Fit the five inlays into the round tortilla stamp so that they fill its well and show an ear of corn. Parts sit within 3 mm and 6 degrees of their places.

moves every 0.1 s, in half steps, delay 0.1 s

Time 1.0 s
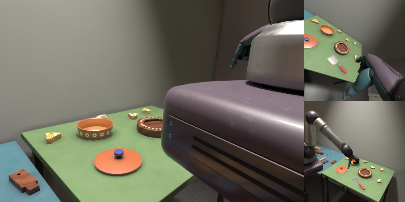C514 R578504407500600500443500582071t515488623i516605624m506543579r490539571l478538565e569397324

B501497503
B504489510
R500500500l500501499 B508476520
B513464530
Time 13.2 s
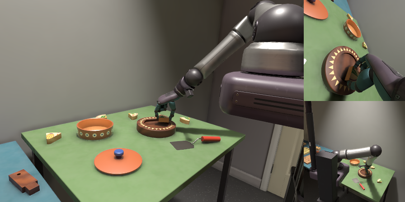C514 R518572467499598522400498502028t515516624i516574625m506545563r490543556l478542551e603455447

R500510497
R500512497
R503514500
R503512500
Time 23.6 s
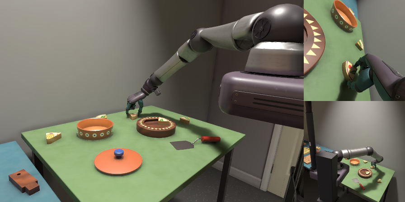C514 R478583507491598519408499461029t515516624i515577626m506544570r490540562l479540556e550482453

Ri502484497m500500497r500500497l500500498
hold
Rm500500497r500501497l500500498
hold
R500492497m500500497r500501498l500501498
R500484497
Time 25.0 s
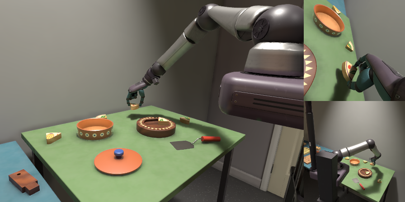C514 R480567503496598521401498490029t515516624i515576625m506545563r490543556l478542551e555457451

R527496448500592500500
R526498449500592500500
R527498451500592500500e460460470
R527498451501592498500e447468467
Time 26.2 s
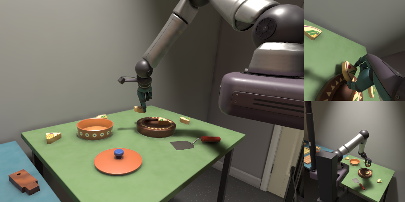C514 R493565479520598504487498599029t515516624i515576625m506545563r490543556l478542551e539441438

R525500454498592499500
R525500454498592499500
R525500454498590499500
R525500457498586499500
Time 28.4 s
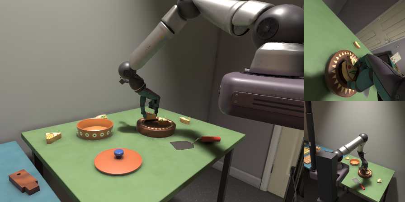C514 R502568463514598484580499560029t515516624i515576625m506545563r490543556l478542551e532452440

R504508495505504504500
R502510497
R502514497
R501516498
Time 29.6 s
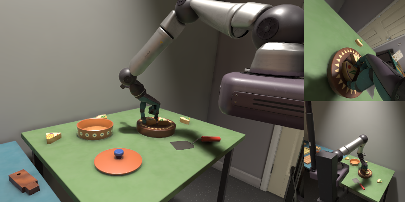C514 R502575463512598486581499558029t515516624i515576625m506545563r490543556l478542551e530456440

Rt501512498i501489498
R500502500t500504500i500496500
Rt500499500i500501500
Rt500496500i500503500
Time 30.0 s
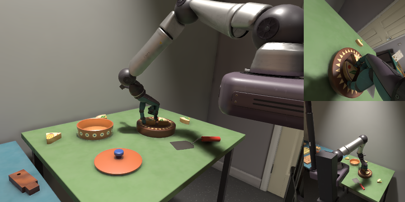C514 R501575463512598486581499558030t515516624i515577625m506545563r490543556l478542551e530457440

R501500498t501494500i500504500
Rt501495500
hold
Rt501497500
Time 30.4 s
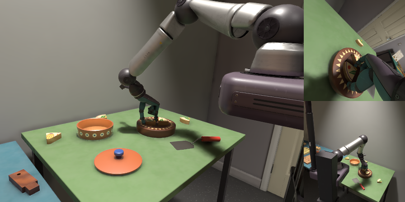C514 R501575463512598486581499558036t514512624i515581626m506545563r490543556l478542551e530457440

Rt501497500
Rt501497500
hold
Rt501498500
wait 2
R501494498
R500484497
R495466496500498500500t501500500m500500501
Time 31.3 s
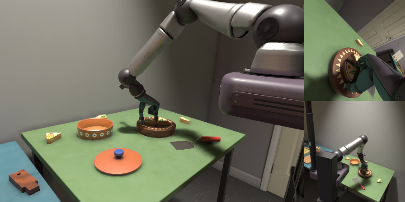C514 R501575463512598486581499558039t515509624i515582626m506545563r490543556l478542551e530457440

R484452491502494501500t500495500i500507500m500499505r500499502l500499501
R462452481502484501500t499493500i500510500m500498507r500498506l501498505
R434462468503474502500m500499507r500498504l500498504
R404478455505462504500m500500506r500498507
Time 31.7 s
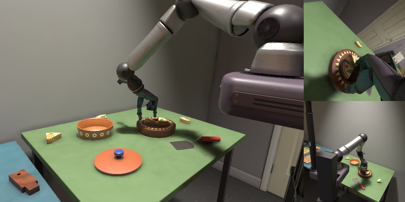C514 R498568461512598487579499562047t515504624i515589626m506543569r490542559l478540554e530452439

R383488446505454504500t500499500l501498503
R369496438505448506500m500501503r500499505l501499503
R364498435505446506500r500500502
R363498436504446508500m500500501r500500501
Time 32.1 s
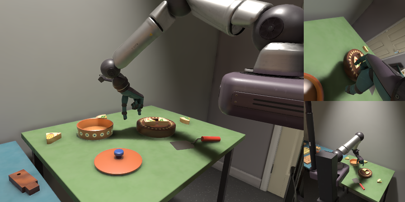C514 R479567453512599493560499580051t515502624i515592626m506544574r490540565l479538557e521452432

R363498436504446508500l500500501
R363498436504446508500
R363498436504444508500
R363500436503444510500l500501501
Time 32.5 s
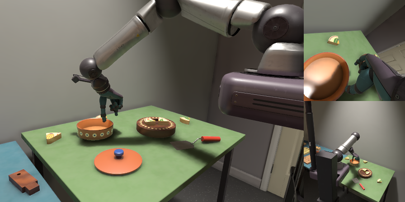C514 R459566444510599497537499593051t515502624i515592626m506544574r490540566l479538558e511456424

R363498436501444508500
R364500437501446508500
R364498437501446508500
R366500439500446510500
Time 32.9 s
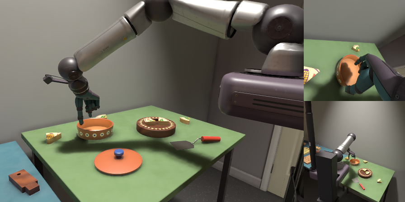C514 R433567433506600501503498600051t515502624i515592626m506544574r490540566l478539559e503461415

R371504442500448510500
R387516450498454509500
R407530460500462507500
R438540473498474506500
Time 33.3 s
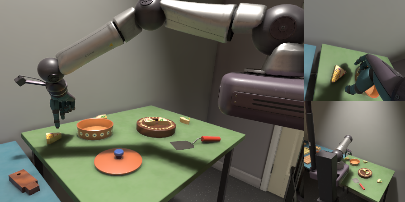C514 R412568423502600502475498597051t515502624i515592626m506543574r490540566l478539559e496469407

R464544485499484504500
R485534496
R496522499
hold
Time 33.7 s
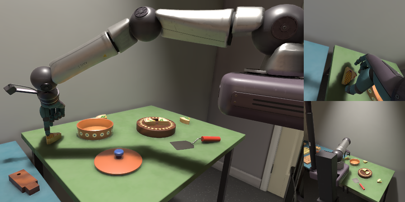C514 R405575420500600502466498594051t515502624i515592626m506543574r490540566l478539559e494477403

R503504500
hold
hold
hold
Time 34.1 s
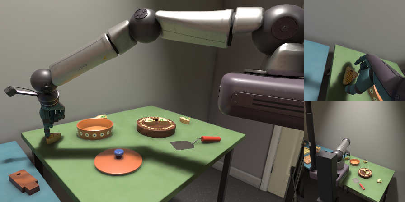C514 R405576420499600502466498594051t515502624i515592626m506543574r490540566l478539559e493479402

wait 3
R505496504
hold
R505496504
hold
hold
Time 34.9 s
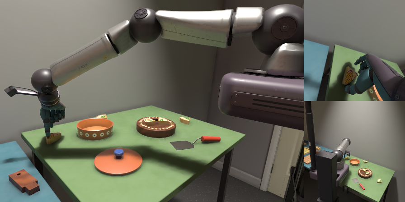C514 R405576421499600502466498594051t515502624i515592626m506543574r490540566l478539559e494479402

R503500500500498500500
R503504500
R504512498
R506520499t500503500i500497500
R506524499t500505500m500500499
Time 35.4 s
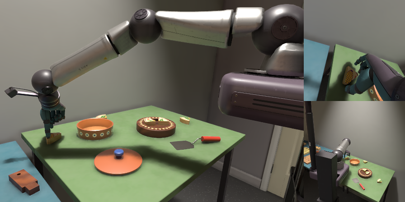C514 R405577421500600502465498594051t515502624i515591626m506543574r490540566l478539559e494479402

R504526501m500501500
R503520500t500504500i500497500m500500501
R502514501t500504500i500496500m500499500
Rt500501500i500498500m500499500
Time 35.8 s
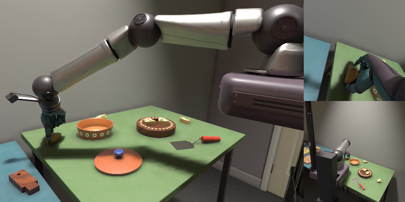C514 R405581420500600502465498594044t515507624i515588626m506544575r490540566l478539559e493482402

Rt500505500i500497500m500500499
Rt500499500i500500499
Rt500504500i500496500
Rt500504500i500495500m500500501
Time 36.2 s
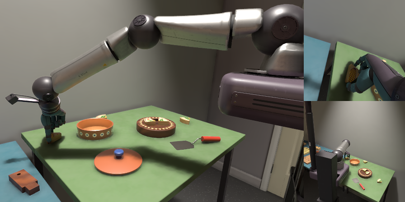C514 R405582421500600502465498594039t515509624i515585625m506543574r490540566l478539559e493483401

hold
Rt500499500i499500500
Rt500504500i500495500m500500499
Rt501510499i501490499m500500497r500500498l501500498
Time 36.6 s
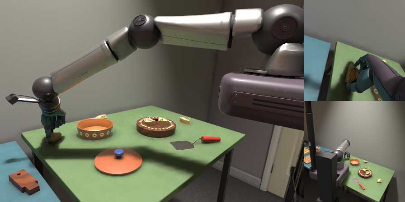C514 R405582421500600502465498594037t515511624i515582626m506543575r490540566l478539559e493483401

Rt501515498i502485498r500500497
Rm500500497l501501497
Rt501516498i501485498m500500497r500500497
Rm500500497r500500497l501500498
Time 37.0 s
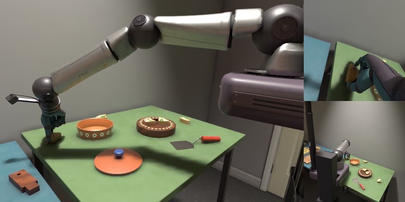C514 R405582421500600502465498594034t515512624i515580625m506543571r490540563l479540557e493483401

Rm500500497l500500498
Rm500500497r500500497l500500498
hold
R503494500m500500497r500501497l500501498
R503488500
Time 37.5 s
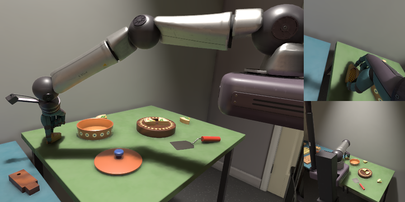C514 R405582421500600502465498594034t515512624i515580625m506543567r490540559l479540554e493483401

R506472502m500500497l500501498
R512448504
R528428513500498500500m500501498r499501499l500501498
R549416525
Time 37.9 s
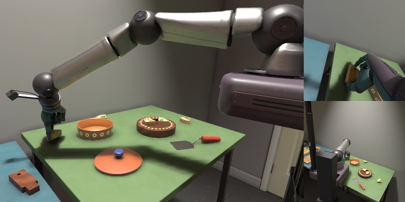C514 R406577421499600502465498594034t515512624i515580625m506544564r490541557l478541552e494480403

R577424538500496500500
R604444551500496500500m500501500r500502499
R625468560500494500500
R636484568500494500500
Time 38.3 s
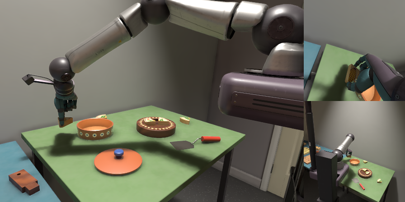C514 R418566427499600502463498593035t515512624i515580625m506545563r490542556l478542551e500463412

R641494569498492499500
R641498569
R641500569498494499500
R641498569500494500500
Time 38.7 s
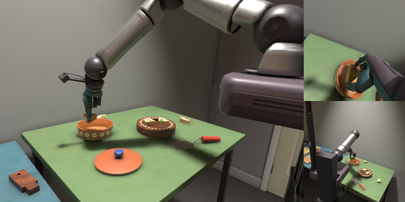C514 R440565438499600502460498591035t515512624i515580625m506545563r490543556l478542550e512450422

R641498569500492500500
R641498569
R641500569498494499500
R641500569498494499500e593470546
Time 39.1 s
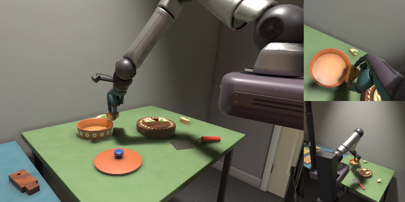C514 R463565450499600502456498590035t515513624i515580625m506545563r490543556l478542550e525441429

R641500569498494499500e601476546
R641498569500494500500e608482547
R638500567500494500500e611486542
R632498565500492500500
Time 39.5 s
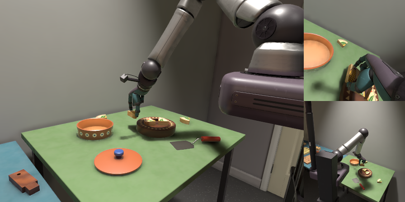C514 R485565461499600501453498588035t515513624i515580625m506545563r490543556l478542550e541436436

R618500557
R596502545500496500500
R567508531
R540514517500498500500
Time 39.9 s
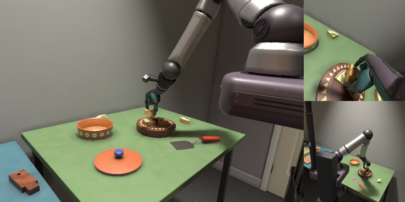C514 R504565470499600501450499587035t515513624i515580625m506545563r490543556l478542550e558435441

R518516506
R506512502
R503506500
R501502498
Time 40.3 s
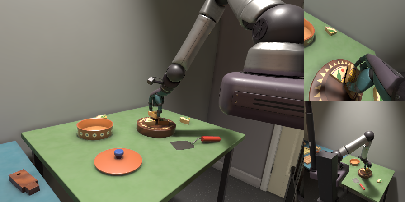C514 R507568472499600501450499586035t515513624i515580625m506545563r490543556l478542550e562437444

hold
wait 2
Rt500516498
R500500497
R498500496
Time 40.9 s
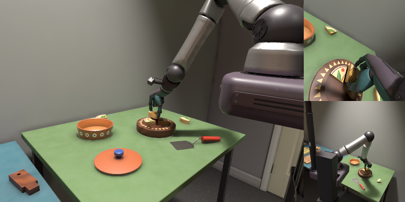C514 R507568472499600501450499586035t515513624i515580625m506545563r490543556l478542550e562437444

hold
hold
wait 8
R503502500503500500500
R503504500
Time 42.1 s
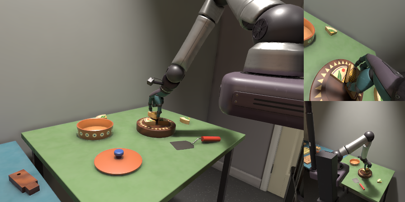C514 R507568472499600501450499586035t514513624i515580625m506545563r490543556l478542550e562438444

R503508500
R503510500501500498500
R503512500
R502510497
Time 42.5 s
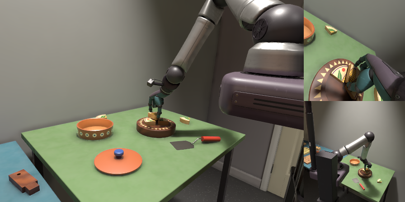C514 R507569472500600502450498586035t514513624i515580625m506545563r490543556l478542550e562439445

R504508495
R503504492
R504502491
R503502490
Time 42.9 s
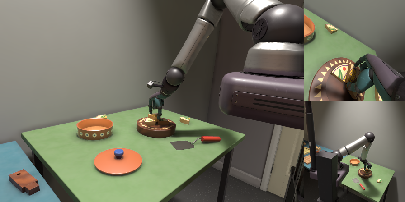C514 R507571472500600502450498586035t514513624i515580625m506545563r490543556l478542550e561440445

R503504492
R502506494
R502510497
R501512498
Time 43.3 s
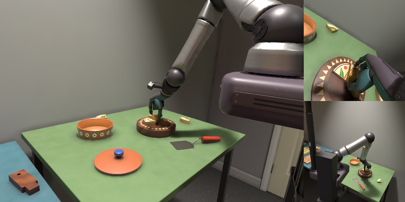C514 R507572471500600502450498586035t514513624i515580625m506545563r490543556l478542550e561441446

R501514498
R500512500
R500510503
R500506503
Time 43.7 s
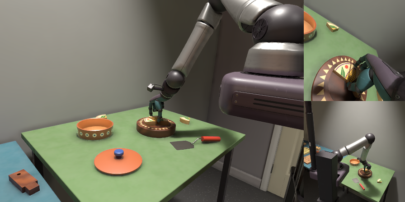C514 R508574470500600502450498586035t514513624i515580625m506545563r490543556l478542550e561443447

R500504503t501512499i501489499
Rt500504500i500496500
Rt500499500i500501500
Rt500497500i500503500
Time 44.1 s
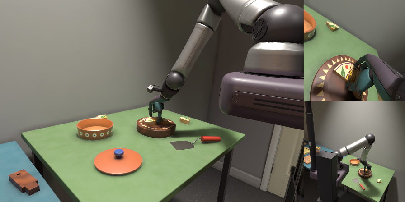C514 R507575471500600502450498586036t514512624i515580625m506545563r490543556l478542550e561444447

Rt500496500i500505500
hold
Ri500503500m500500501
Rm500499505r500499502l500499501
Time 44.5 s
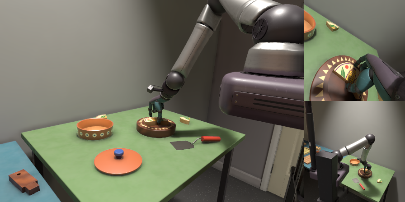C514 R507575471500600502450498586042t514508624i515585625m506545563r490543556l478542550e561444447

Rm500498507r500498506l501498505
Rm500498508r500498504l501497505
Rt501500500m500500506r500498506l501498506
Rm500500504r500499505
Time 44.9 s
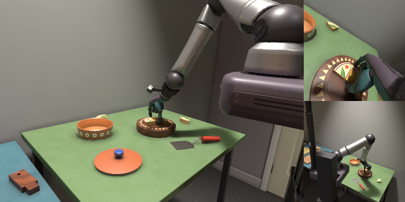C514 R507575471500600502450498586042t514507624i515586625m506543570r490541560l479540554e561444447

Rl500500503
hold
Rm500500501r500500501l500500501
R501496498r500500501l500500501
R501488498e508494499
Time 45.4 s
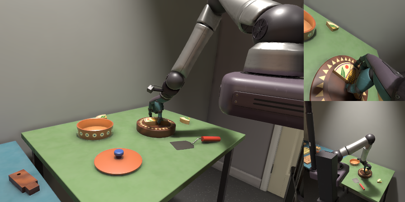C514 R507575471500600502450498586042t515507624i515586625m506543574r490540565l479539559e561444447

R504474498500498500500e513480492
R510458503500494500500e521464486
R525450517500486500500t500496500i500504500
R547456533500472500500
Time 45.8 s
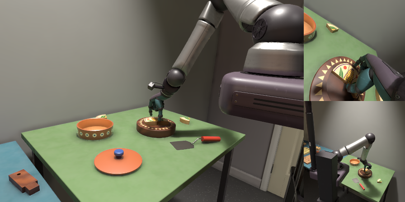C514 R508571471500600502448498585042t515507624i515586625m506543574r490540566l478539559e563442446

R571470552499458502500t500497500
R595484567499444502500
R612494577499434502500
R622498585502428501500
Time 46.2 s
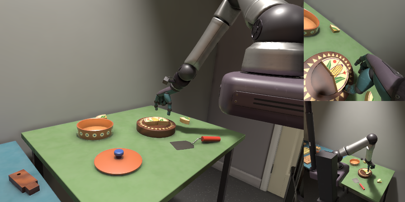C514 R519566480499600501430499571048t515504624i515590625m506543574r490540566l478539559e579438445

R626500588502428501500
R626502588502428501500e669618475
R620508581499434502500
R602522567499444502500
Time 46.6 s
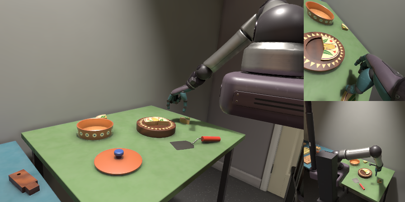C514 R538567494499600501407498537048t515504624i515590625m506543574r490540566l478539559e611453443

R575534547499458502500
R545542527500472500500
R523540513
R509528504500494500500
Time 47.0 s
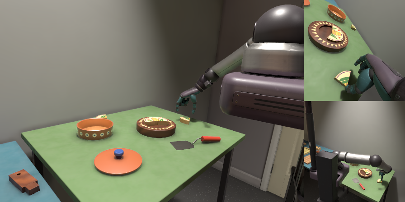C514 R550572502498600500401498514048t515504624i515590625m506543574r490540566l478539559e620469442

R502516501
R500508497
hold
hold
